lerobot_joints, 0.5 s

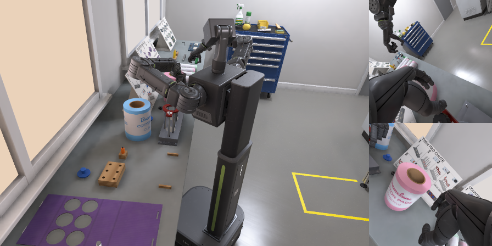R joints -30 108 20 79 138 -58 -56, 501 -481 1047, 0 0 -100, 77 64 0, 20, tips 14 16 91, 14 61 91, 5 36 62, -9 33 56, -18 33 50. L joints 103 4 -104 99 90 -40 19, 394 -182 997, 0 0 -100, -17 99 0, 40, tips 23 -15 104, 20 -68 105, 5 -68 105, -9 -34 55, -18 -33 50. Torso joints 718. Base. Camera -514 1070 1735, 48 -69 -55, -80 -59 5
{"right_j1.pos": -30.0, "right_j2.pos": 108.3, "right_j3.pos": 19.8, "right_j4.pos": 78.7, "right_j5.pos": 137.9, "right_j6.pos": -57.7, "right_j7.pos": -55.5, "right_grip.pos": 25, "right_thumb_x.pos": 13.8, "right_thumb_y.pos": 16.4, "right_thumb_z.pos": 90.5, "right_index_x.pos": 13.9, "right_index_y.pos": 61.4, "right_index_z.pos": 91.3, "right_middle_x.pos": 5.4, "right_middle_y.pos": 36.5, "right_middle_z.pos": 62.3, "right_ring_x.pos": -8.6, "right_ring_y.pos": 33.4, "right_ring_z.pos": 55.6, "right_little_x.pos": -18.2, "right_little_y.pos": 32.9, "right_little_z.pos": 49.8, "left_j1.pos": 103.0, "left_j2.pos": 3.9, "left_j3.pos": -103.5, "left_j4.pos": 99.2, "left_j5.pos": 89.6, "left_j6.pos": -40.1, "left_j7.pos": 18.8, "left_grip.pos": 50, "left_thumb_x.pos": 23.3, "left_thumb_y.pos": -15.2, "left_thumb_z.pos": 103.9, "left_index_x.pos": 19.9, "left_index_y.pos": -68.1, "left_index_z.pos": 105.3, "left_middle_x.pos": 5.1, "left_middle_y.pos": -68.4, "left_middle_z.pos": 105.2, "left_ring_x.pos": -8.5, "left_ring_y.pos": -34.0, "left_ring_z.pos": 55.3, "left_little_x.pos": -18.3, "left_little_y.pos": -32.7, "left_little_z.pos": 49.7, "t1.pos": 718.2, "forward.pos": 0.0, "left.pos": 0.0, "turn_left.pos": 0.0}

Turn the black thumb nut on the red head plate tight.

{"right_j1.pos": -30.4, "right_j2.pos": 108.6, "right_j3.pos": 19.9, "right_j4.pos": 78.6, "right_j5.pos": 138.1, "right_j6.pos": -57.6, "right_j7.pos": -55.5, "right_grip.pos": 25, "right_thumb_x.pos": 13.4, "right_thumb_y.pos": 15.7, "right_thumb_z.pos": 90.4, "right_index_x.pos": 13.5, "right_index_y.pos": 61.5, "right_index_z.pos": 91.0, "right_middle_x.pos": 5.4, "right_middle_y.pos": 36.5, "right_middle_z.pos": 61.8, "right_ring_x.pos": -8.7, "right_ring_y.pos": 34.0, "right_ring_z.pos": 54.8, "right_little_x.pos": -18.0, "right_little_y.pos": 32.9, "right_little_z.pos": 49.8, "left_j1.pos": 103.8, "left_j2.pos": 8.5, "left_j3.pos": -104.1, "left_j4.pos": 105.4, "left_j5.pos": 87.3, "left_j6.pos": -39.6, "left_j7.pos": 21.3, "left_grip.pos": 58, "left_thumb_x.pos": 10.7, "left_thumb_y.pos": -8.2, "left_thumb_z.pos": 104.6, "left_index_x.pos": 19.9, "left_index_y.pos": -68.3, "left_index_z.pos": 105.3, "left_middle_x.pos": 5.1, "left_middle_y.pos": -69.1, "left_middle_z.pos": 105.2, "left_ring_x.pos": -8.6, "left_ring_y.pos": -34.1, "left_ring_z.pos": 54.9, "left_little_x.pos": -17.9, "left_little_y.pos": -32.8, "left_little_z.pos": 49.2, "t1.pos": 718.2, "forward.pos": 0.1, "left.pos": 0.0, "turn_left.pos": 0.0}
